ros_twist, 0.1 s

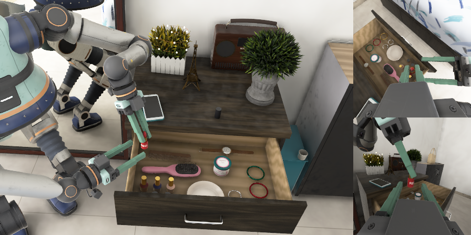R 467 221 764, 3 100 1, 100 -3 0, 52. L 465 261 794, 49 5 -87, 10 -100 0, 15. Camera 1044 -212 1572, -51 53 -68, 69 72 5

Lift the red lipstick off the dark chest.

right_twist: {linear: {x: -0.014, y: 0.088, z: -0.008}, angular: {x: 0.00, y: 0.00, z: 0.00}}
right_gripper: {position: 0.041}
left_twist: {linear: {x: 0.000, y: -0.001, z: 0.000}, angular: {x: 0.00, y: 0.00, z: 0.00}}
left_gripper: {position: 0.012}
